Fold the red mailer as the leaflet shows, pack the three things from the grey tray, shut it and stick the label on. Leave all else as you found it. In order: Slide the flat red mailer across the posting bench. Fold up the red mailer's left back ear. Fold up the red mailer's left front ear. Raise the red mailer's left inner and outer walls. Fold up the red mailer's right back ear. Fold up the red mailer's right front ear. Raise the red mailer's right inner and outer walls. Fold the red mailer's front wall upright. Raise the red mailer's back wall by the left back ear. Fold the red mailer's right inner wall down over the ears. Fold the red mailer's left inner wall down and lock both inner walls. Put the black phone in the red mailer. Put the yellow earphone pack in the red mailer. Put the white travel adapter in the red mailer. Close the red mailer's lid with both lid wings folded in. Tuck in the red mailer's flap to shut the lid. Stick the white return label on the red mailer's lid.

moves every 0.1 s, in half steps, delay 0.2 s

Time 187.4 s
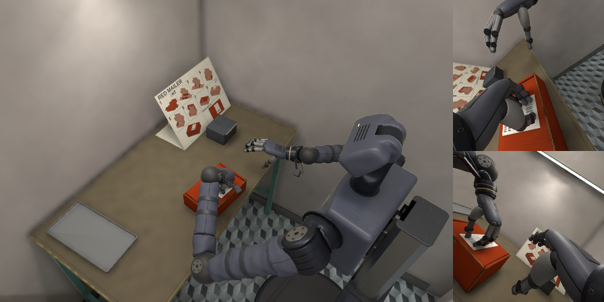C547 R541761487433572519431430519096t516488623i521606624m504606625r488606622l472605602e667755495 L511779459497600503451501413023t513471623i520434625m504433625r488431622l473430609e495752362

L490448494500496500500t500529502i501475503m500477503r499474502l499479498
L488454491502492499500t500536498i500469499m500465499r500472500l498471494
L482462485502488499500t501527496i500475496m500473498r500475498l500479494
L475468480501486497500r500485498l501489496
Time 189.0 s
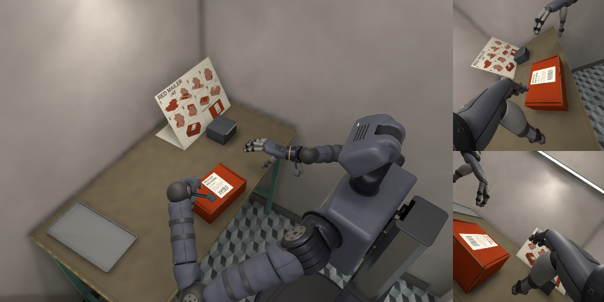C547 R541761487433572519431430519096t516488623i521606624m504606625r488606621l472605602e667755495 L479757429501600506483506402096t515512623i521398625m504394626r487393622l473399604e490738331

hold
hold
hold
hold
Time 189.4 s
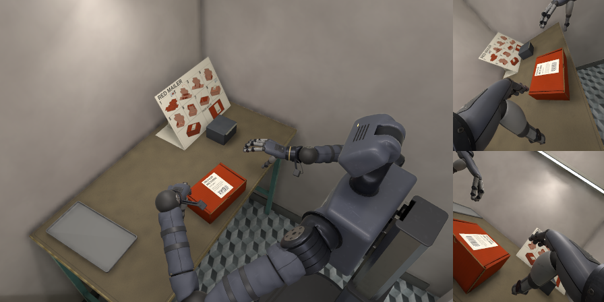C547 R541761487433572519431430519096t516488623i521606624m504606625r488606621l472605602e667755495 L473757424501600507487507401096t515512623i521398625m504394626r487393622l473399604e491736326

R501498497
L500500500
hold
hold
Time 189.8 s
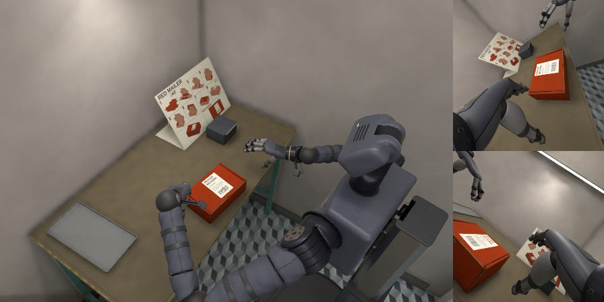C547 R541761487433572519431430519096t516488623i521606624m504606625r488606621l472605602e667755495 L473757424501600507487507401096t515512623i521398625m504394626r487393622l473398604e491736326

hold
hold
hold
hold
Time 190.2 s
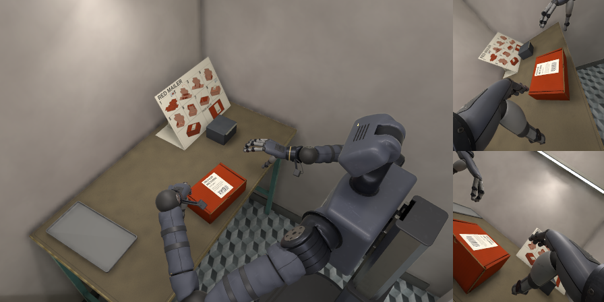C547 R541761487433572519431430519096t516488623i521606624m504606625r488606622l472605602e667755495 L473757424501600507487507401096t515512623i521398625m504394626r487393622l473398604e491736326

hold
hold
hold
hold
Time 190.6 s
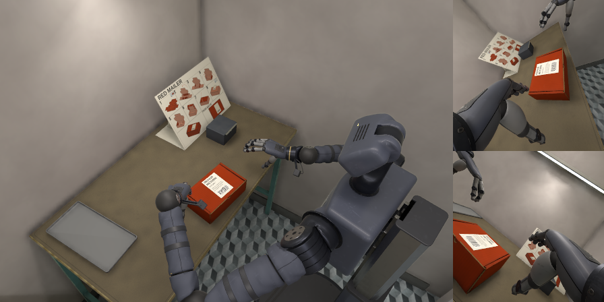C547 R541761487433572519431430519096t516488623i521606624m504606625r488606622l472605602e667755495 L473757424501600507487507401096t515512623i521398625m504394626r487393622l473398603e491736326

hold
hold
hold
hold
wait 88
done
